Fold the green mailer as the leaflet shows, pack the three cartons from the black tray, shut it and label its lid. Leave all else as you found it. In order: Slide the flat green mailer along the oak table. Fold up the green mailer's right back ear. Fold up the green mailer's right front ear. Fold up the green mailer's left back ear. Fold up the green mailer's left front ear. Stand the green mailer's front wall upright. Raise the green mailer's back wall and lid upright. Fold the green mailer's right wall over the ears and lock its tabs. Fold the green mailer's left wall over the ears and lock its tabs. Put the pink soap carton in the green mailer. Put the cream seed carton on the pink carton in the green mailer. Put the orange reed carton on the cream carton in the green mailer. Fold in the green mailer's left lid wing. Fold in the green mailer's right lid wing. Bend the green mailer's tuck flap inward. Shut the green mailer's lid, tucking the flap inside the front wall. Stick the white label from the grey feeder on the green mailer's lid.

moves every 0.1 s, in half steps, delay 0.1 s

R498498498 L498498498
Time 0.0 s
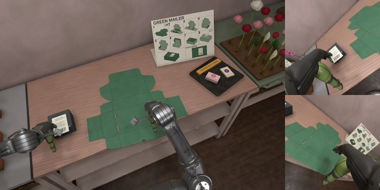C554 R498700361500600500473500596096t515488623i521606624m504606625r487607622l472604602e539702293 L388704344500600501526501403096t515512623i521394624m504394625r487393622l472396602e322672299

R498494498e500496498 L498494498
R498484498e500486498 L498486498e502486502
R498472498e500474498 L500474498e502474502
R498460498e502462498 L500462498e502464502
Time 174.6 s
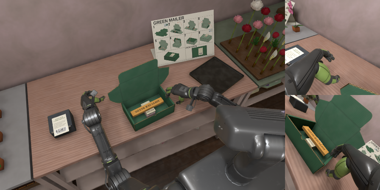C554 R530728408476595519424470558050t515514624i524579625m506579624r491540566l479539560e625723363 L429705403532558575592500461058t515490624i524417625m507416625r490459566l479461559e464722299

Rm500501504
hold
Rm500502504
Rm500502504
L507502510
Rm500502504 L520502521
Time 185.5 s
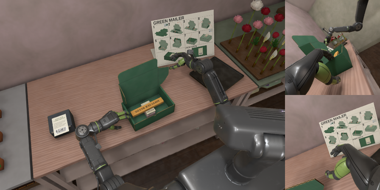C554 R532706457420557517521500598058t514510624i524583625m506584626r491540566l479539560e598722369 L462733378554576536435565460068t515494625i524413625m507410626r490460566l478461559e458720292

R492498497 Lm499516499
R473498494 Lm499516499
R461498491 Lm499517499
R463500489
R481498481e500504496 Lm499518499
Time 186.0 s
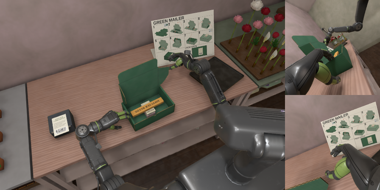C554 R526707455420557517521500598058t514510624i524583625m506584626r491540566l479539560e593722368 L462733378554576536435565460067t515494625i524413625m507410625r490460566l478461559e458720292

R502498470e517512491
R513500463t501500500 Lm498519498
R513500461500496500500 Li499506500
R507498459500490500500
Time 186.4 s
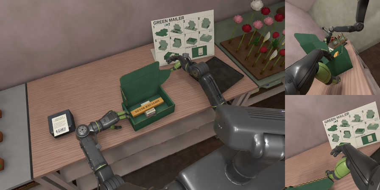C554 R527707449420557517521500598057t514512624i524583625m506584626r491540566l479539560e597725365 L462733378554576536435565460066t515494625i524414625m506411625r490460566l478461559e458721292

R499498460500482500500t501498500 Lm499519498
R489500465498474500500t501497500 Lm499519498
R484500473498468500500t501496500 Li500505500
R478498480500466500500 Lm499520498
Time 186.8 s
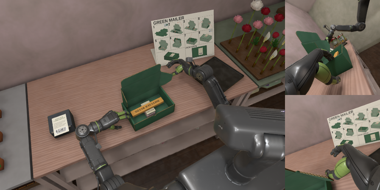C554 R526707441418557504506500600056t515512624i524583625m506584626r491540566l479539560e601726365 L462733378554576536435565460066t515494625i523414625m506411625r490460566l478461559e458721292

R477498484500466500500t501495500 Li500504500
R475498486500464500500
R471500486498464500500m500499500 Lm499520497
R467500486498466500500t501496501
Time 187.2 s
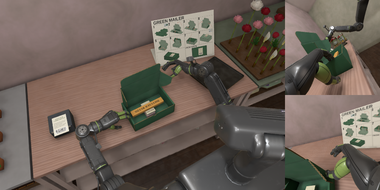C554 R520706436421557480475500597057t514511624i524583625m506584626r491540566l479539560e602721370 L462733378554576536435565460065t515493625i523415625m506412625r490460566l478461559e458721292

R465500487500466500500 Li500502501
R467500486500468500500t501503500i499498500m500498499
R469500488500474500500t502511499i499495500m500495499r500500498l500500498
R475500492500484500500t502517498i499492500m500493499r500500497l500500497 Li501502500
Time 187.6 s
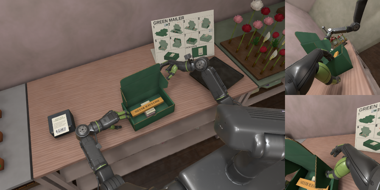C554 R515706433427557463455500589055t514512625i524582625m506582625r491540566l479539560e598716375 L462733378554576536435565460065t515493625i523415626m506412625r490460566l478461559e458721292

R479500493t502521496i499489499m500490498 Li501501500m500520498
R483500493500498500500t502515498i500491499m500492499r500500497l501500497
R483502493t502514498i500491499m500491499r500500497
R486502495t501508499i500494500l501501498 Li500501500m499521497
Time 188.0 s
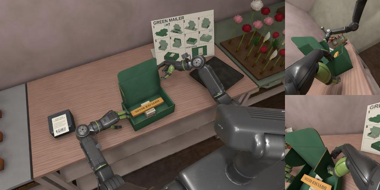C554 R511706432429557459449499586025t515531622i523571624m506572623r491540562l479539556e596715376 L462733378554576536435565460066t515493625i524414626m507412625r490460566l478461559e458721292

R488502497t500488503i501503501m500502502r499500502l500500502
R488500497t500494502i500502501m500503502r499500505l499500504 Li500501500
R488500497t500499501i501500500m500501501r499501503l500500503 Lm499522497
R490500497500504500500i500498499r500501500l500501500 Li500500499
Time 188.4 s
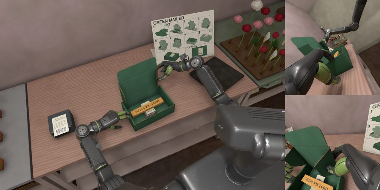C554 R509706431429557459449500586029t514526624i523570625m506571625r490540565l479539558e595715376 L462733378554576536435565460066t515493625i524414626m507412625r490460566l478461559e458721292

R492500499500506500500t502506499i500496499m500496499r500501498l500500498
R492500499500508500500t502505499r500500497l500500498
R494500498500508500500 Li500500501
R494500500500508498500
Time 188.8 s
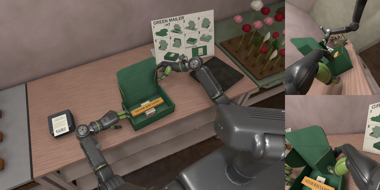C554 R508706431428557461453500588022t514530623i523567624m506567624r490541562l478540556e595716375 L462733378554576536435565460066t515493625i524414625m506412625r490460566l478461559e458721292

R494500500500508500500m500499500 Lm499523496
R494498500500508500500
R496500500500508500500i500498500
R496500500500506500500t501503499 Lm499523496
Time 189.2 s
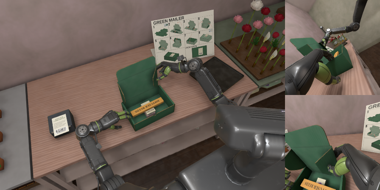C554 R507706431426557466458500591021t514531623i523567624m506566624r490541562l478540556e595717374 L462733378554576536435565460066t515493625i524414626m506412625r490460566l478461559e458721292

R496500498500504500500
Rt501503500m500499500 Lm499523496
R498500498500502500500
R500500498 Li500499500m499523496
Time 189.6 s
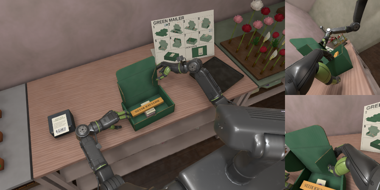C554 R507706431425557467459500591019t514532623i524566625m506566624r490541562l478540556e594717373 L462733378554576536435565460066t515493625i524414626m506412625r490460566l478461559e458721292

Rt502503500i500498500 Lm499524496
Rm500499500
Rt501504499m500498500
Rt501505499i500497500
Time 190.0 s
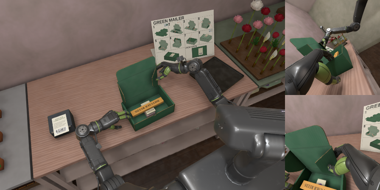C554 R507706431425557467460500591018t514532624i524566625m506566625r490541562l478540556e595718373 L462733378554576536435565460066t515493625i524413626m506412625r490460566l478461559e458721292

Rt501506498i499496499m500497499l501500499
R498500498t502507498i499495499m500496499r500501499
Rt502509498r500501498
Rt502509498i500495499m500496499r500501498l500501498
